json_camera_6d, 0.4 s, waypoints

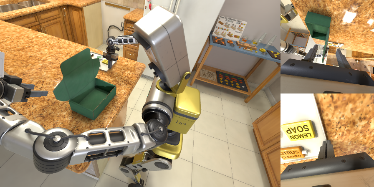R -247 -215 1122, -19 79 59, 94 32 -14, 2. L -408 -14 548, 22 0 98, -91 -37 20, 60. Base. Camera 677, 13 -71 -69
{"right": {"position": [-0.247, -0.215, 1.122], "rotation": [0.297, -0.524, 0.798, 0.937, 0.322, -0.137], "gripper": 0.002}, "left": {"position": [-0.408, -0.014, 0.548], "rotation": [-0.357, 0.931, 0.082, -0.909, -0.366, 0.200], "gripper": 0.060}, "base": [0.000, 0.000, 0.000]}

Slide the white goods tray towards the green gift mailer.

{"right": {"position": [-0.173, -0.186, 1.107], "rotation": [0.297, -0.524, 0.798, 0.937, 0.320, -0.138], "gripper": 0.000}, "left": {"position": [-0.408, -0.014, 0.548], "rotation": [-0.357, 0.930, 0.083, -0.909, -0.367, 0.199], "gripper": 0.060}, "base": [0.000, 0.000, 0.000]}
